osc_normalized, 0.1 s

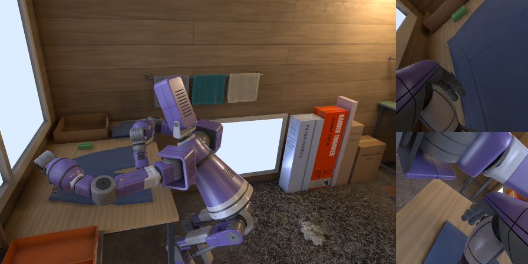R 253 193 88, 0 0 -100, -63 78 0, 94, tips 15 -8 124, 21 100 125, 4 102 125, -12 102 122. L 627 398 61, 8 7 -99, -70 72 -1, 56, tips 15 -11 124, 21 -82 126, 4 -83 125, -12 -83 122. Base. Camera -413 1126 837, 35 -84 -40, -92 -40 2

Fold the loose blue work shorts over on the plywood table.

[-0.021, 0.026, -0.025, 0.000, 0.000, 0.000, -0.53, 0.001, 0.029, -0.001, 0.000, -0.026, -0.001, 0.000, -0.022, 0.000, 0.000, -0.023, 0.000, 0.003, -0.004, -0.006, 0.000, 0.000, 0.000, -0.17, 0.000, 0.000, 0.000, 0.000, 0.000, 0.000, 0.000, 0.000, 0.000, 0.000, 0.000, 0.000, 0.000, 0.000, 0.000]
